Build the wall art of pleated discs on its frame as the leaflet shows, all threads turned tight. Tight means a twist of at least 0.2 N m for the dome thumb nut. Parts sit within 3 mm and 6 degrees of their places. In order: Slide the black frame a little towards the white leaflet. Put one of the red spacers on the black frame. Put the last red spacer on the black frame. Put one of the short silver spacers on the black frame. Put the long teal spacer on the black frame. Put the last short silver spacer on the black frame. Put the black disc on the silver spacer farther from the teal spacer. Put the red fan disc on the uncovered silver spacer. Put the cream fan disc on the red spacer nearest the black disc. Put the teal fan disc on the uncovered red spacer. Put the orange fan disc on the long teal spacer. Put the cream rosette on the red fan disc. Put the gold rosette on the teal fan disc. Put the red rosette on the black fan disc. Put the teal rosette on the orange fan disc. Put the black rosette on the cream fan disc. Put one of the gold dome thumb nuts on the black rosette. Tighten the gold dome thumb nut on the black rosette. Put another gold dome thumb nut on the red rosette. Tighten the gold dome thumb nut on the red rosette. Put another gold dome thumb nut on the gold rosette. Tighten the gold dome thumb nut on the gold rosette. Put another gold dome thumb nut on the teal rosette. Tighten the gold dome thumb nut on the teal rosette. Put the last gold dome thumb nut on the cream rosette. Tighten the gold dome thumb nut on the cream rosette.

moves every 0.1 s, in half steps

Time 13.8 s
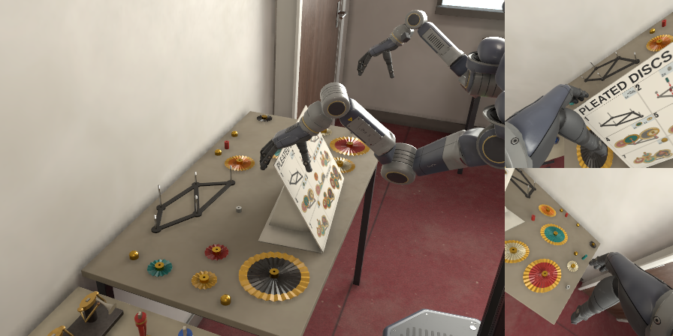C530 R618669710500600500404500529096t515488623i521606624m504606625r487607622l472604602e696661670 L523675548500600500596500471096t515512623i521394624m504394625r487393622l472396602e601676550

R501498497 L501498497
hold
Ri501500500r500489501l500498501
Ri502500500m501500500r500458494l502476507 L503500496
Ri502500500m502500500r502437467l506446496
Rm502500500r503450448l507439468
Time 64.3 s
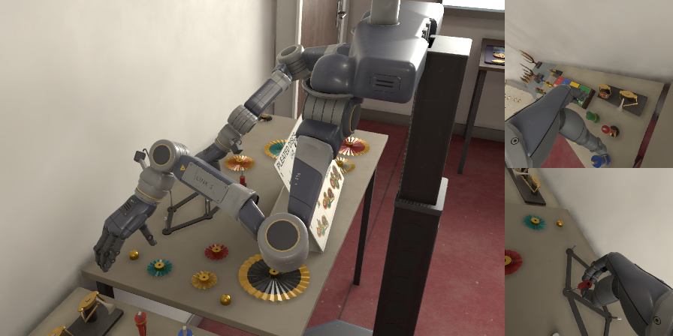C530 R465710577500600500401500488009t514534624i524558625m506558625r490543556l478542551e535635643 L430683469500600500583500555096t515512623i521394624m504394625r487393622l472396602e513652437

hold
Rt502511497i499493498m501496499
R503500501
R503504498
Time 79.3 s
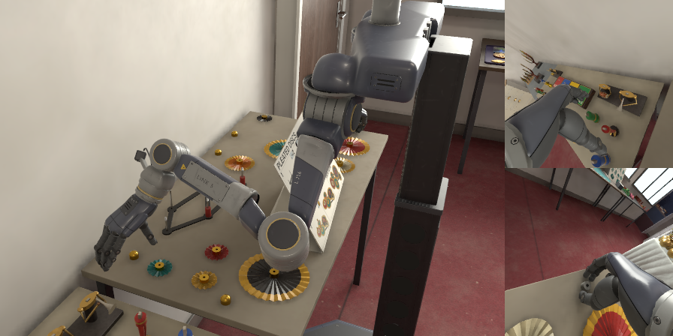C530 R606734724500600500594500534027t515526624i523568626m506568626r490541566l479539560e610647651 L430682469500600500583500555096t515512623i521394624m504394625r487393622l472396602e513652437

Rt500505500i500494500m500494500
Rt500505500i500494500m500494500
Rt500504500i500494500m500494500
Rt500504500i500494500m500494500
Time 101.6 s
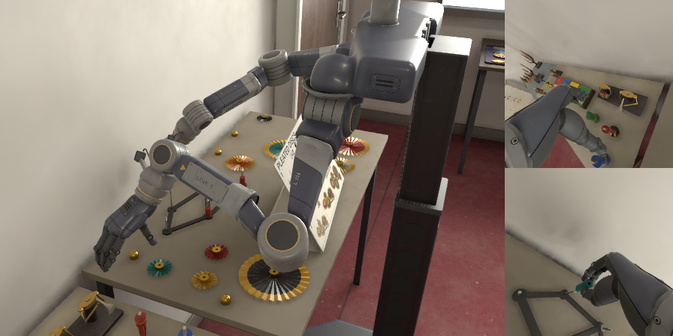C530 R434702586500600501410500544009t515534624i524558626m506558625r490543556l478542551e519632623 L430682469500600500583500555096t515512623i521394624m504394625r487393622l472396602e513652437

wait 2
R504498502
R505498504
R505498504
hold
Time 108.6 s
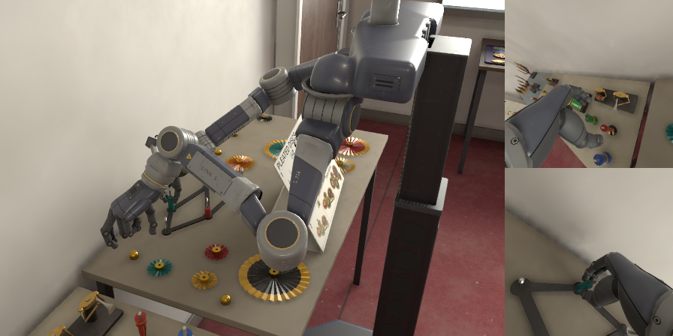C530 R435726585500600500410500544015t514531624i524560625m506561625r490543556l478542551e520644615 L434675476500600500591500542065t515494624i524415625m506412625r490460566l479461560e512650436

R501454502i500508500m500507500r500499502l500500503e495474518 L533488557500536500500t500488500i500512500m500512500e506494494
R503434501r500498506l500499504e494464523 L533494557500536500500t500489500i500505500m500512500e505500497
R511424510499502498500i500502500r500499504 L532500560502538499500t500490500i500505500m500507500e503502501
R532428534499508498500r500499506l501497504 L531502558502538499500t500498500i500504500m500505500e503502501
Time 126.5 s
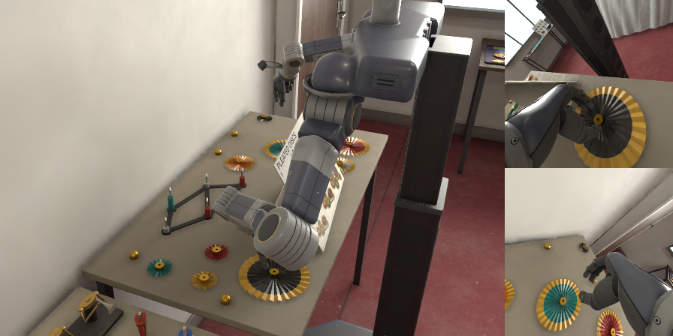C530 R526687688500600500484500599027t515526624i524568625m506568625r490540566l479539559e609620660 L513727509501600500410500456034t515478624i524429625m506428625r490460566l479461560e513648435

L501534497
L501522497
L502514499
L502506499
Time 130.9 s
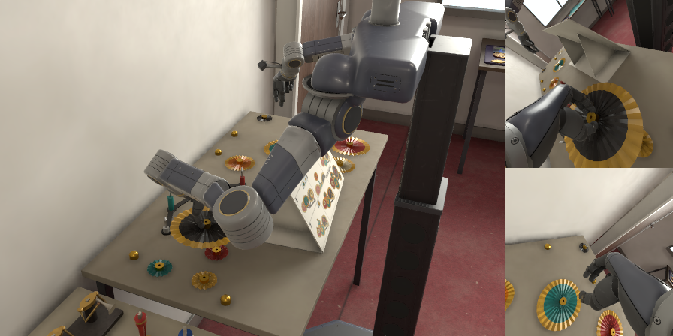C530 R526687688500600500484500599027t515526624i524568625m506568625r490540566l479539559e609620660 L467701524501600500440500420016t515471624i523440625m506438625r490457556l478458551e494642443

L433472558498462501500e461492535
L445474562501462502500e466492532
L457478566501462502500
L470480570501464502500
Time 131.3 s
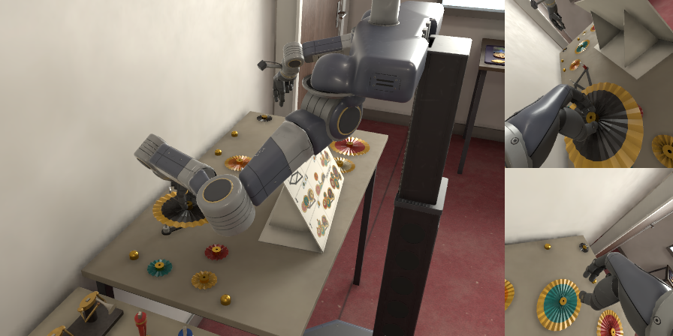C530 R526687688500600500484500599027t515526624i524568625m506568625r490540566l479539559e609620660 L455696538501600500465500406016t515471624i523440625m506438625r490457556l478458551e486641451

L482482574501464502500
L491482578501462502500e471488533
L498484580501462502500e469484537
L506486582501462502500e468484543
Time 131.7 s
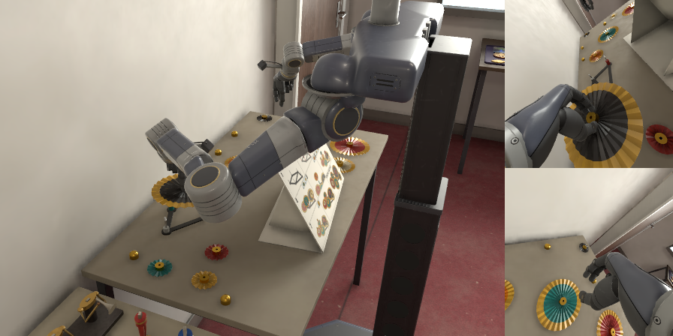C530 R526687688500600500484500599027t515526624i524568625m506568625r490540566l479539559e609620660 L452692556501600500493500400016t515471624i523440625m506438625r490457556l478458551e480638458

L513488585501464502500e468484550
L519490588500464500500
L523492590500462500500
L524496592501462502500
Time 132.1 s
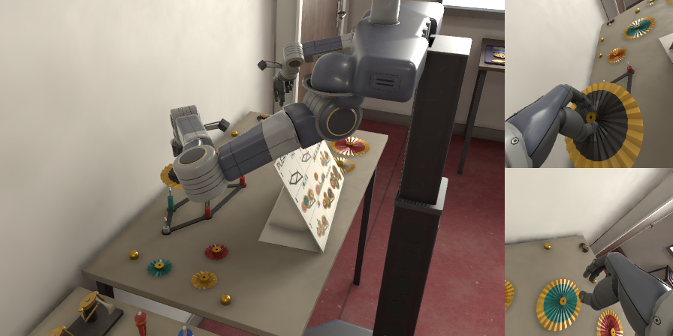C530 R526687688500600500484500599027t515526624i524568625m506568625r490540566l479539559e609620660 L456691576500600500521500402016t515471624i523440625m506438625r490457556l478458551e473635471

L524498592501462502500
L524500592500462500500e483500598
L524504592500462500500t501487496m500508496e492504604
L520512592501460502500e502510609
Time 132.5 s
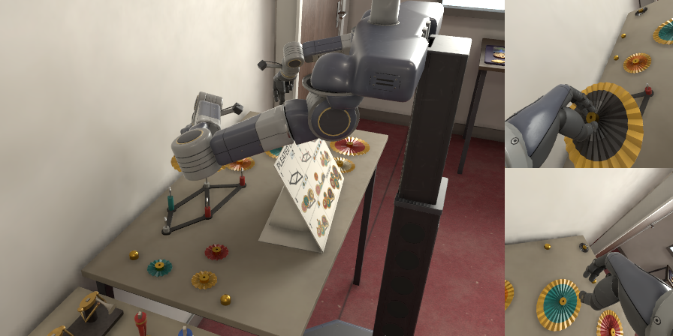C530 R526687689500600500484500599027t515526624i524568625m506568625r490540566l479539559e609620660 L461692597500600500547499412016t515471624i523440625m506439625r490457556l478458551e469636492

L516522590503460501500e512514609
L507538587502462499500e524518609
L498552578500466500500e534520602
L494566557500474500500e537524581
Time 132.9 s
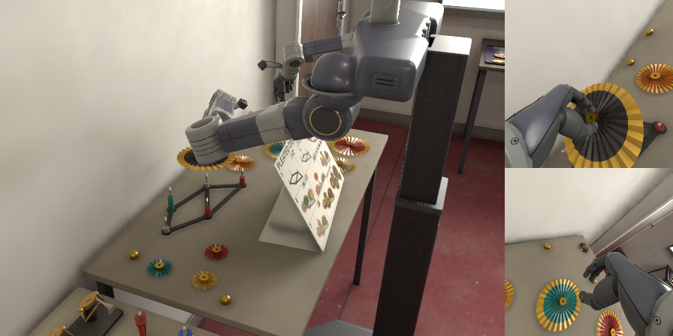C530 R527687689500600500484500599027t515526624i524568625m506568625r490540566l479539559e609620660 L462702616500600500569499427016t515471624i523440625m506439625r490457556l478458551e474639516

L493574533501482502500e535528556
L494564513501490502500e526524533
L497546499
L497522495
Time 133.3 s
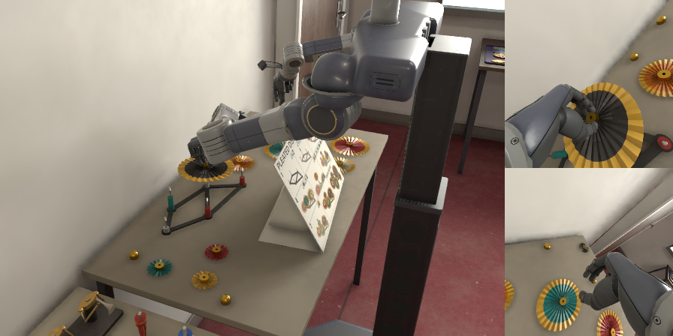C530 R526687689500600500484500599027t515526624i524568625m506568625r490540566l479539559e609619660 L461715620500600500573500432016t515471624i523440625m506439625r490457556l478458551e480644524

L499506496
hold
hold
hold
L502502496
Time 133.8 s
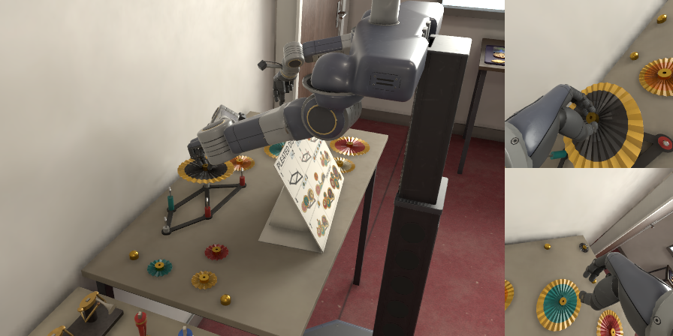C530 R527687689500600500484500599027t515526624i524568625m506568625r490540566l479539559e609620660 L461715620500600500573500432016t515471624i523440625m506439625r490457556l478458551e480645524

L502506496
L503508498
L501508497
L501508497
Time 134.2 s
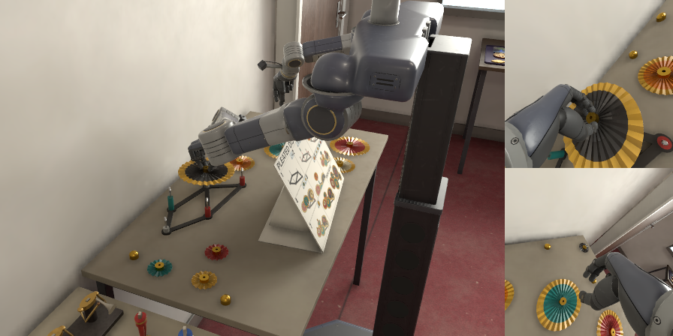C530 R526687688500600500484500599027t515526624i524568625m506568625r490540566l479539559e609620660 L461717620500600500573500432016t515471624i523440625m506439625r490457556l478458551e481646525

L501504497
L501502497
L501504497
L502504496
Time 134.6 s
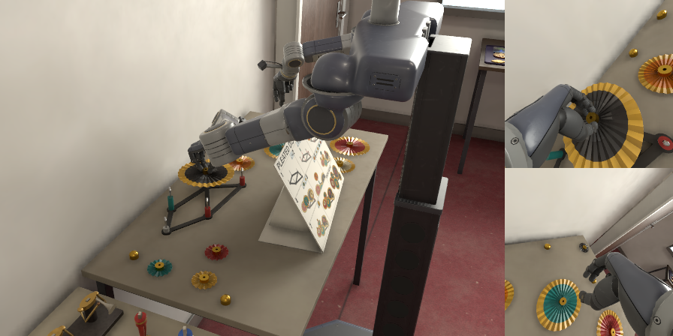C530 R526687689500600500484500599027t515526624i524568625m506568625r490540566l479539559e609620660 L461719620500600500573500432016t515471624i523440625m506439625r490457556l478458551e481646525

L502504496
L501506497
L501508497
L502506499
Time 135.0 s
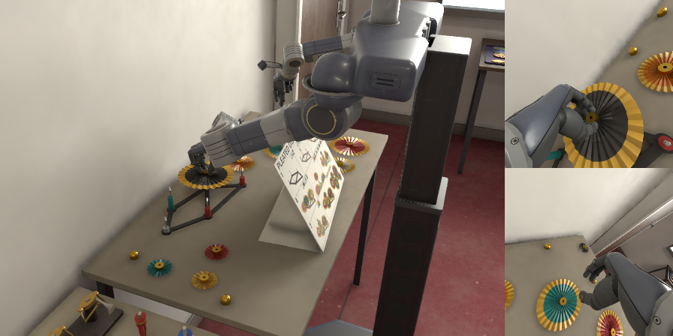C530 R526687689500600500484500599027t515526624i524568625m506568625r490540566l479539559e609620660 L461720620500600500573500432016t515471624i523440625m506439625r490457556l478458551e482647525

L503508498
L502508496
L502508496
L501508497
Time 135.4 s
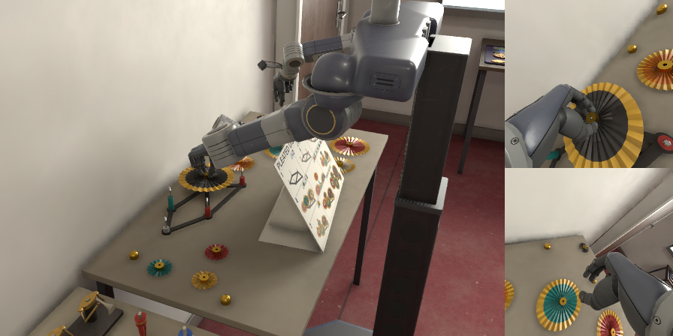C530 R526687689500600500484500599027t515526624i524568625m506568625r490540566l479539559e609620660 L461723620500600500573500432016t515471624i523441625m506439625r490457556l478458551e483648526

L501508497
L501508497
L501508497
L502508499
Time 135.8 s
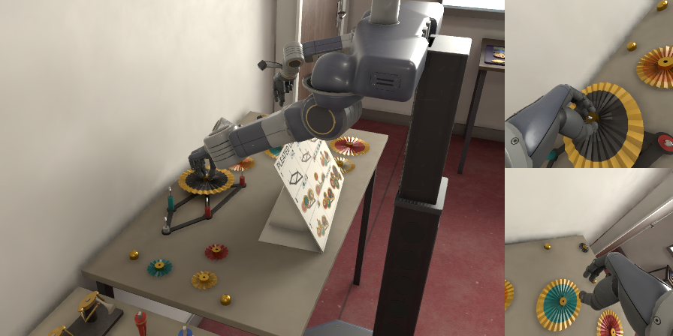C530 R526687689500600500484500599027t515526624i524568625m506568625r490540566l479539559e609620660 L461725620500600500573500432016t515471624i523441625m506439625r490457556l478458551e484649526

L503508498
L502508496
L501506497
L501502497
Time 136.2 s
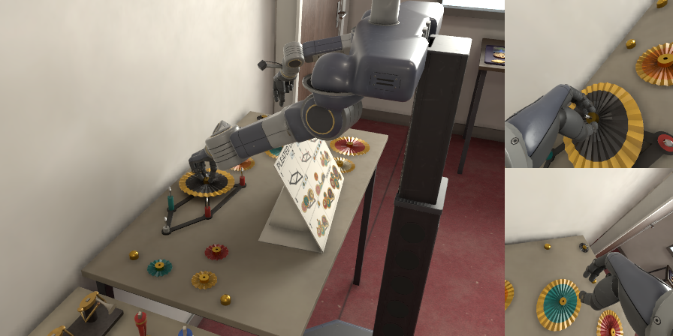C530 R526687689500600500484500599027t515526624i524568625m506568625r490540566l479539559e609620660 L461728620500600500573500432016t515471624i523441625m506439625r490457556l478458551e485650527

hold
hold
L501500497t501493499i500503499m500504499
Lt499500500i500501500m500501500
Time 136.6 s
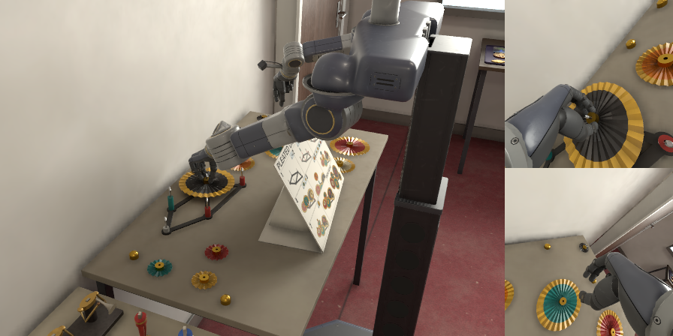C530 R527687688500600500484500599027t515526624i524568625m506568625r490540566l479539559e609620660 L461728620500600500573500432017t515472624i523441625m506439625r490457556l478458551e485650527

Lt500501500i500498500m500498500
Lt500502500i500497500m500497500
Lt500503500i500496500m500496500
Lt500507500i500490500m500492500r500501502l500501501
Lt501504500r500502504l501502505
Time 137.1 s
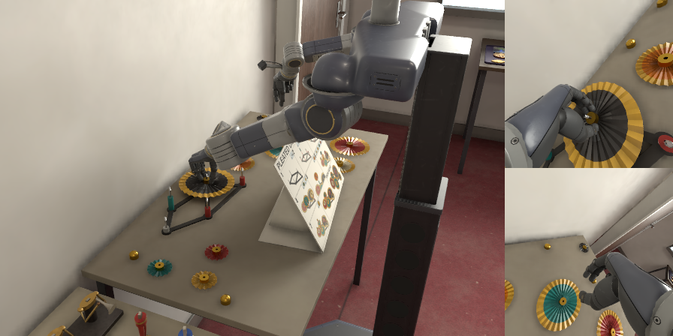C530 R526687689500600500484500599027t515526624i524568625m506568625r490540566l479539559e609620660 L461728620500600500573500432024t514475625i523437625m506435625r490457556l478458551e485650527

Lm500495500r500501503l500501503
Lr500501506l501501505
Ll500501504
Lr500501505
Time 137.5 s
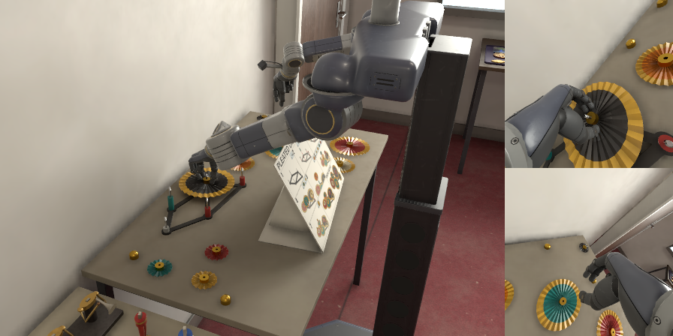C530 R527687688500600500484500599027t515526624i524568625m506568625r490540566l479539559e609620660 L461728620500600500573500432034t515478625i523429625m506429625r490459563l479460557e485650527

L501496497r500500502l500501502
L501492497r500500502
L502484496l501500501e493490500
L502474496e489486498
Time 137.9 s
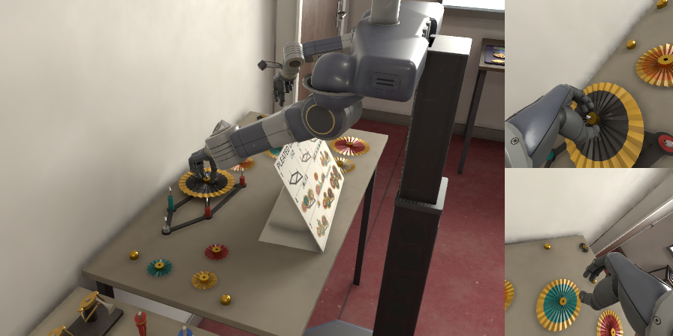C530 R527687689500600500484500599027t515526624i524568625m506568625r490540566l479539559e609620660 L461727620500600500573500432034t515478625i523429625m506429625r490460566l478461559e484649526

L501462497e488484496
L502460499e489486498
L501468497e491488497
L502480496
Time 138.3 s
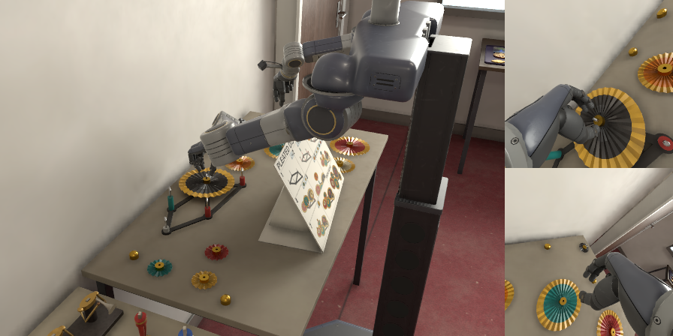C530 R527687688500600500484500599027t515526624i524568625m506568625r490540566l479539559e609620660 L461719620500600500573500432034t515478625i523429625m506429625r490460566l479461559e481646525

hold
hold
hold
B500498500
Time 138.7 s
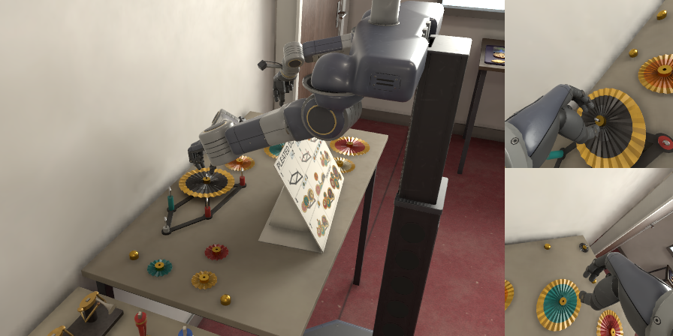C530 R527687689500600500484500599027t515526624i524568625m506568625r490540566l479539559e609620660 L461718620500600500573500432034t515478625i523429625m506429625r490460566l479461559e481646525

B498491500
B496481500
B493471500
B492462500
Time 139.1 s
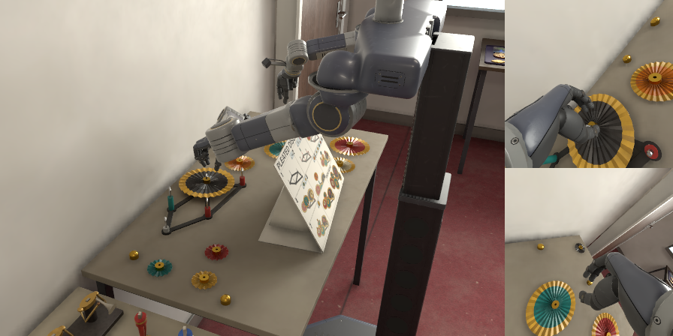C530 R532686696500600500484500599027t515526624i524568625m506568625r490540566l479539559e614620666 L467718627500600500573500432034t515478625i523429625m506429625r490460566l479461559e486646531

B490455500
B489450500
B488446500
B488444500
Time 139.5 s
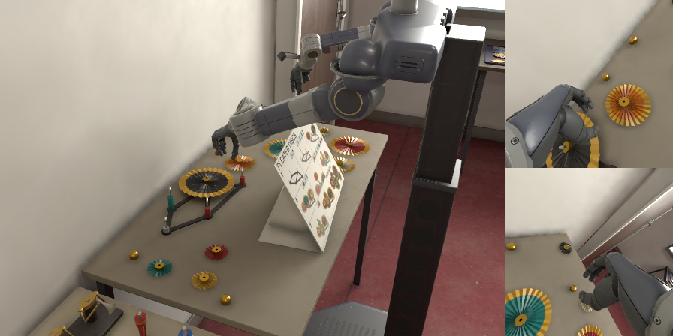C530 R546687715500600500484500599027t515526624i524568625m506568625r490540566l479539559e627620684 L481718647500600500573500432034t515478625i523429625m506429625r490460566l479461559e499646549

B488445500
B489447499
B489450499
B490455500
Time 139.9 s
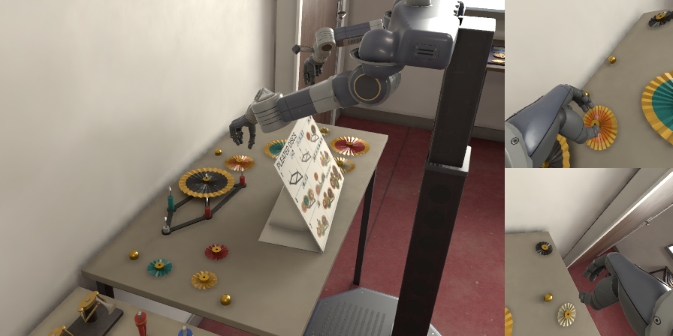C530 R560687735500600499484501599027t515526624i524568625m506568625r490540566l479539559e641620704 L495718666500600500573500432034t515478625i523429625m506429625r490460566l479461559e513646569

B492462500
B494470500
B495479500
B497489500
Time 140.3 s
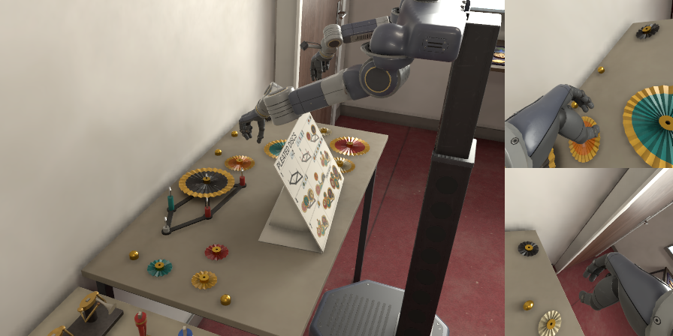C530 R568687745500600499484501599027t515526624i524568625m506568625r490540566l479539559e649620716 L502718676500600500573500432034t515478625i523429625m506429625r490460566l479461559e521646580

hold
hold
hold
hold
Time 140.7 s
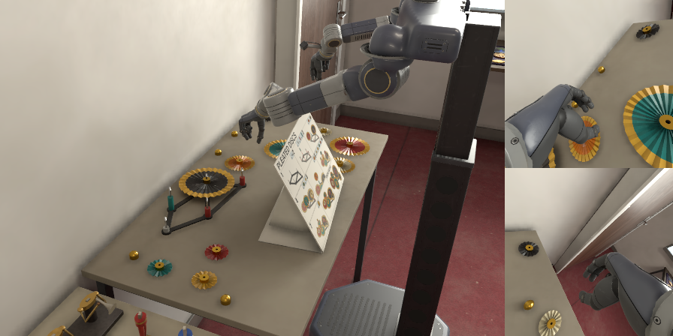C530 R567686744500600500484500599027t515526624i524568625m506568625r490540566l479539559e650620716 L502718675500600500573500432034t515478625i523429625m506429625r490460566l479461559e522646580

hold
hold
hold
hold
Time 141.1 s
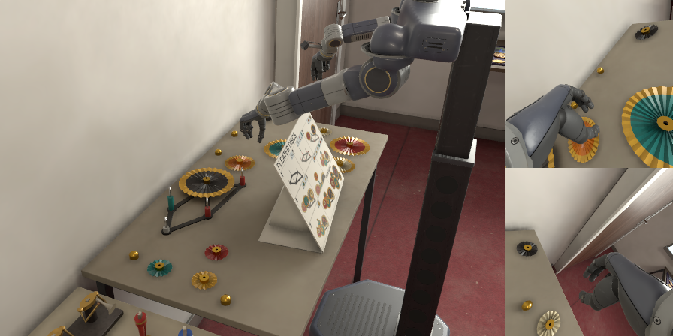C530 R568687745500600499484501599027t515526624i524568625m506568625r490540566l479539559e650620716 L502718676500600500573500432034t515478625i523429625m506429625r490460566l479461559e522646581

hold
R501498497 L506480498
L514462500
L534450504500504500500
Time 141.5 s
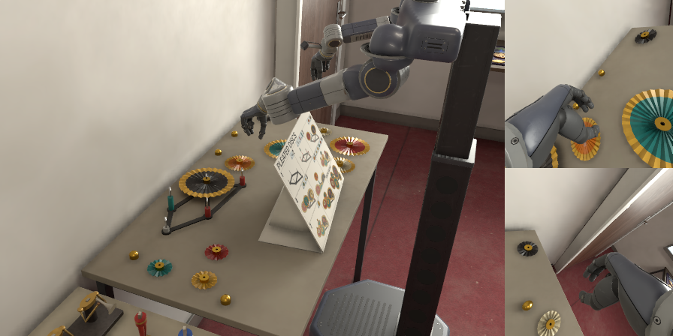C530 R568687745500600500484500599027t515526624i524568625m506568625r490540566l479539559e650620716 L504713676500600500573500432034t515478625i523429625m506429625r490460566l479461559e521645580

L555446507500506500500
L576448510500506500500e497482514
L591456514500508500500e504482524
L599466516500510500500e511488531
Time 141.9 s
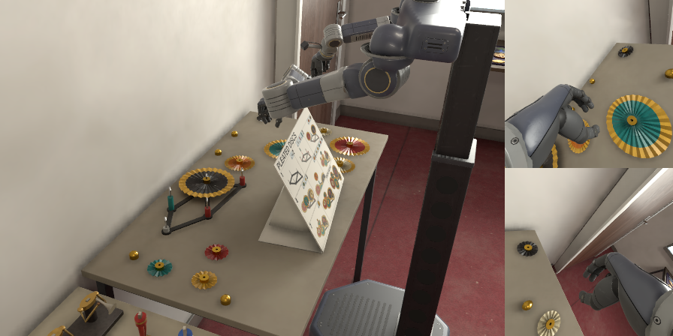C530 R568687744500600500484500599027t515526624i524568625m506568625r490540566l479539559e650620716 L521703679500600500569500427034t515478625i523429625m506429625r490460566l479461559e520641582

L604474515500510500500
L605482514499510498500
L605488517499510498500
L605494517500510500500e533498546
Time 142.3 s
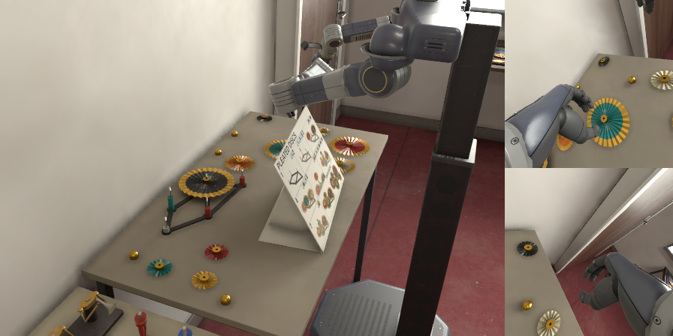C530 R568687745500600500484500599027t515526624i524568625m506568625r490540566l479539559e650620716 L545699684500600500563500422034t515478625i523429625m506429625r490460566l479461559e525641590

L605498514500510500500e536496548
L604502515500510500500e542500546
L604506515500510500500e548502547
L604512515500510500500e554506546
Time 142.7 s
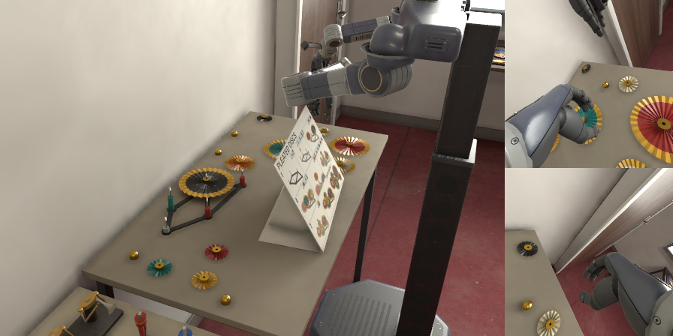C530 R568687745500600500484500599027t515526624i524568625m506568625r490540566l479539559e650620716 L568700688500600500557500418034t515478625i523429625m506429625r490460566l479461559e534641601

L602518517502510499500e557508544
L601526515502510499500e562508540
L595536514500508500500e567510537
L581544511500508500500
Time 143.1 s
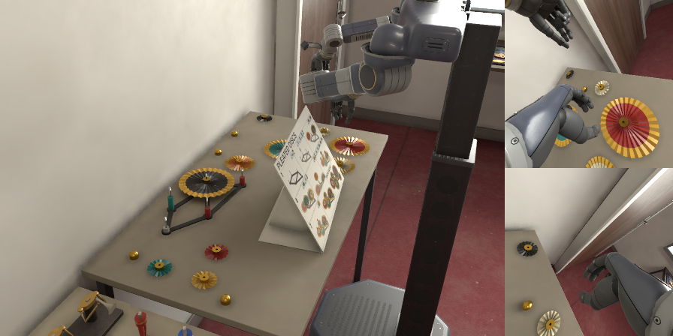C530 R568687745500600500484500599027t515526624i524568625m506568625r490540566l479539559e650620716 L589707692500600500551500414034t515478625i523429625m506429625r490460566l479461559e548643610

L563550509
L539548505502504499500
L519540500
L505522497
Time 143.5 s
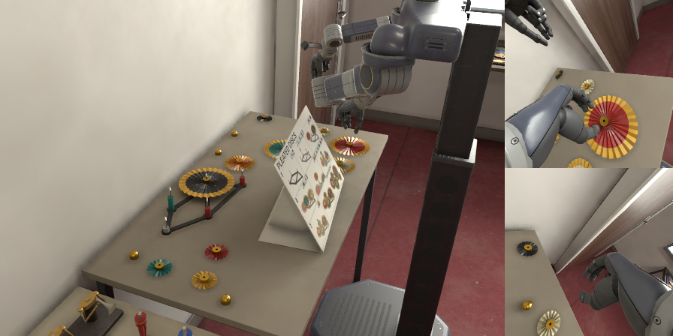C530 R568687745500600500484500599027t515526624i524568625m506568625r490540566l479539559e650620716 L597717693500600500549499413034t515478625i523429625m506429625r490460566l479461559e557647612

hold
hold
hold
L503512498
L503528498
